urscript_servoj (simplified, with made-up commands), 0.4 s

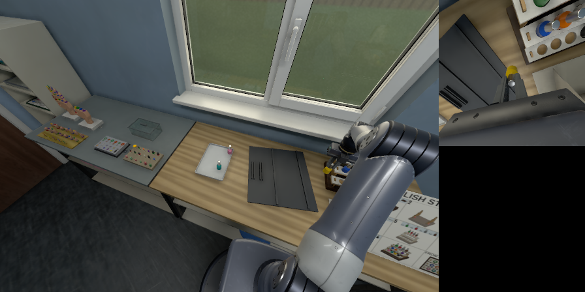R joints 20 58 57 0 64 -12, 614 -197 164, 1 0 -100, -14 -99 0, 14. Torso joints 547. Base. Camera 16 178 810, 63 22 -75, 32 -95 0
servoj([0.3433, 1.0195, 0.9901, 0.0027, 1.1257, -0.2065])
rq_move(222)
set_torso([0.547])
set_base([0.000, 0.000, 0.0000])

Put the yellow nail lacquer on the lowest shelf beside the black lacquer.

servoj([0.4952, 1.1351, 0.7442, 0.0001, 1.2556, -0.4134])
rq_move(234)
